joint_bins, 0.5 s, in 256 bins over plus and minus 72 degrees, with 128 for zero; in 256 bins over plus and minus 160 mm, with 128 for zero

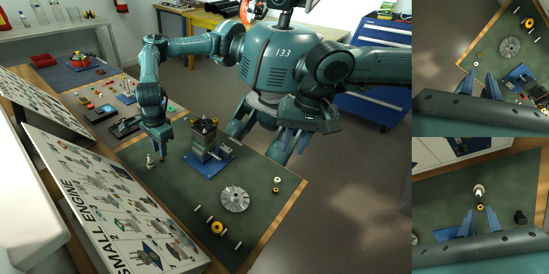R joints 94 21 -96 75 -85 87 -125, 541 -96 52, 0 0 -100, -3 -100 0, 27. L joints 137 55 -120 114 -63 90 80, 386 247 188, -1 0 -100, 47 -88 0, 25. Torso joints 264. Base. Camera 791 319 528, -56 -49 -67, -67 74 2

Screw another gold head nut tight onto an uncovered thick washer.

123 128 126 128 125 123 127 63 128 128 128 128 128 128 128 57 128 128 128 128
